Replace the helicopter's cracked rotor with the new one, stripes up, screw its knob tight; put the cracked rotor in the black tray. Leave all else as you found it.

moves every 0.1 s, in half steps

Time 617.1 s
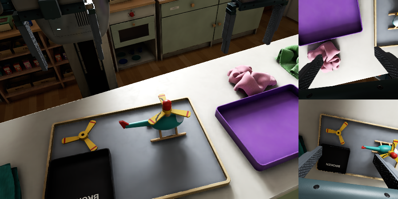C546 R450575362500600500597500522128e366522359 L570591391500600500403500477128e582537475

R496498501500500500460 L496498501500500500460
R499504503502506499460 L489500498500514500460
R501514502506516500460 L476502492500536500460
R504526500511528502468 L455508483500566500466
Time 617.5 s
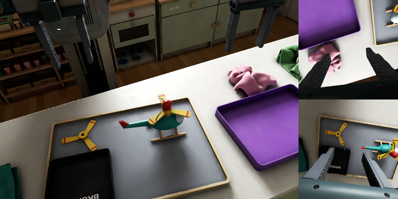C546 R450577363500600502599499517057e366523359 L568591391500600500401500490073e582537474

R509538501518540502500 L434512473500596500500e492488460
R513550500522550500500 L420516468500616500500e488484451
R517558500527562498500 L412518465500628500500e486484445
R519564499530568495500 L410518465500632500500e485488442
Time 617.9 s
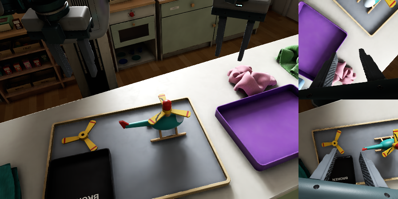C546 R453586362502599516599500485056e367529357 L555595385500600501417500556054e580535467

R523566500531572491500 L410518465498632501500e483492438
R525566499529572487500 L409518464498632501500e482494436
R526566496527572486500 L410520465498632501500e479496433
R528566494525572482500 L409520464501634502500e478498429
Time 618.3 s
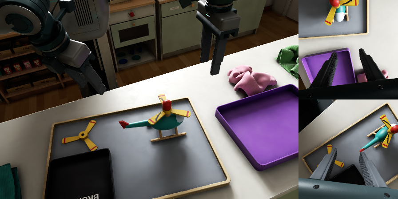C546 R458598362519594529583500444056e362539354 L539599378501600500484500599054e577533456

R529566493524572478500 L412520465501634502500e475500428
R531566491522572474500 L411518463501634502500e472502425
R530566489520572473500 L412518465498632501500e471506428
R531566486515570473500 L410518465498632501500e468508427
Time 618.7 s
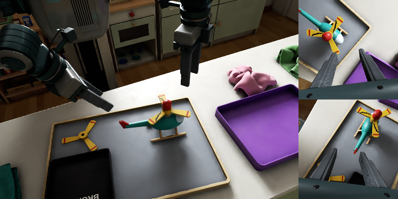C546 R464610359545586526551500414056e351550352 L524602371501600501561499579054e572533443

R533566485511568472500 L410518465498632501500e463508424
R534560489508554476500 L420526468501632502500e464514428
R533552496506538481500 L432538472501628502500e469524435
R530542500502522489500 L452546480499610503500e480530452
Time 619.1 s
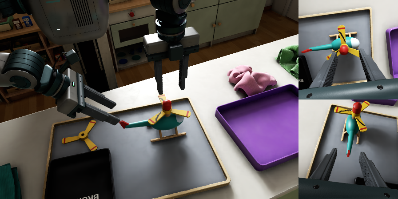C546 R470621358562577514522500402056e344557352 L510608366500600501599500512054e566535431

R525532503500512494500 L472546489498586501500
R517520504 L489534498498554501500
L494518502498528501500
hold
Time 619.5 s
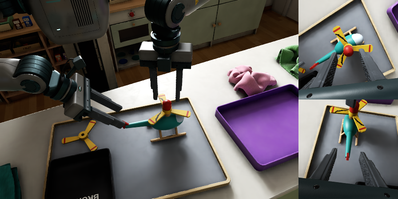C546 R473624358563576512519500402056e346560352 L508614365500600500598500480054e565539427

hold
R498498501
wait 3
R497496503 L499496503
hold
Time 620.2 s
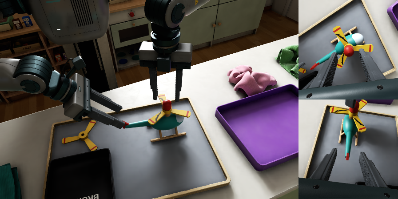C546 R473624358563576512519500402056e346560352 L508614365500600500598500480054e565539428

hold
hold
R501500502 L497498503500502500500
R512514504 L499504503500512500500
R526530507 L498512501500522500500
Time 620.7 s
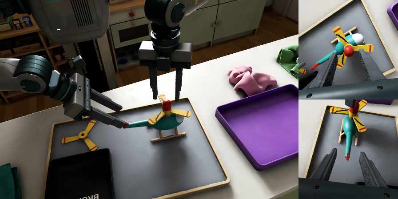C546 R473625358563576512519500402056e347560352 L508614365500600500597500478054e566539428

R538544509 L500522500500530500500
R544550509 L500528500500532500500
R547552510e552528496 L501530502500532500500
R545552511 L499530503500532500500
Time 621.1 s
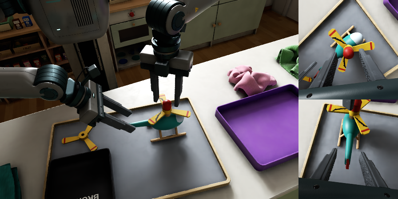C546 R481633359563576512519500402056e355565351 L508618365500600500592500460054e566543427

R538546509 L499524503500532500500e497510493
R531536508 L498518501500532500500e497508493
R517522506 L498510501499522498500
hold
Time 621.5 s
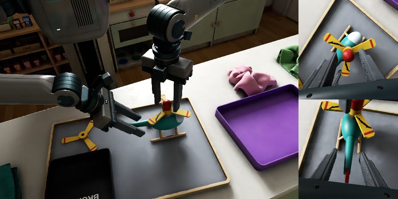C546 R487641361563576512519500402056e362569351 L508622365500600500583500444054e566544426

hold
R498498501500500500460 L496498501500500500460
R498498501500500500460 L498498501500500500460
R498498501500500500460 L498498501500500500460
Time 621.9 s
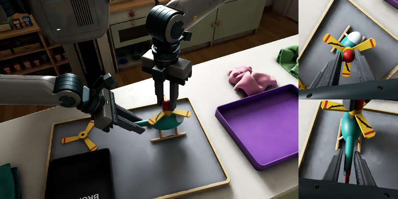C546 R487641360563577512519500402019e362569351 L508623365500600500582500443027e566544426

R499498503500500500481 L499498503500500500490
L499496503500500500490
L499496503500500500490
hold
hold
L496496501
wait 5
L496496501
hold
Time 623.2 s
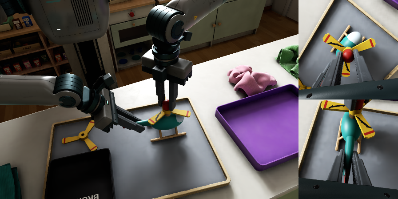C546 R487641361563576512519500402018e362569351 L508623365500600500582500443027e566544426

hold
L496496501500454500500
L496496501500408500500
L496496501500374500500e497490499
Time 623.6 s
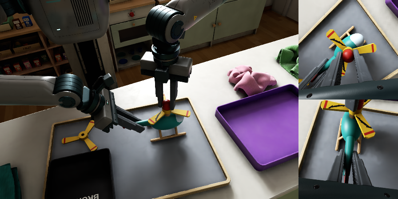C546 R487641361563577512519500402018e362569351 L508623365500600501596500472027e566544426

L496496501498366501500
L496496501498364501500e495486498
L496496501500364500500
L496496501500364500500e494486496
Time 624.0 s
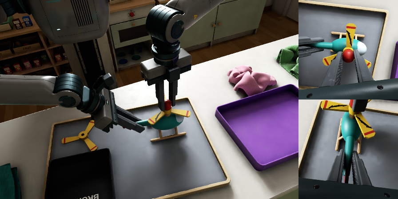C546 R487641361563577512519500402018e362569351 L508622365500600500586500552027e566542426

L496496501500366500500
L496496501500366500500e492482496
L496496501500364500500
L496496501500364500500
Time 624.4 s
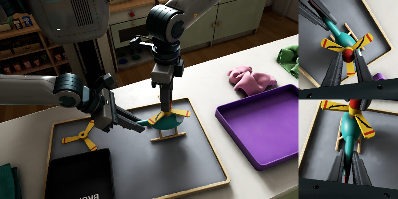C546 R487641361563577512519500402018e362569351 L508622365500600500520500598027e565539426

L496496501500364500500e492486495
L496496501500364500500
L496496501500364500500
L496496501500364500500e492484496
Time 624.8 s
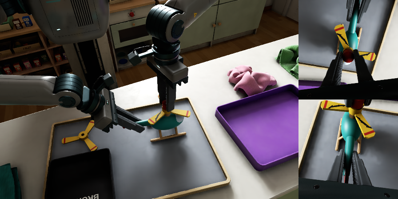C546 R487641361563577512519500402018e362569351 L508622365500600500441500581027e564537426

L496496501500366500500
L496496501500366500500
L496496501500364500500e493482498
L496496501500364500500
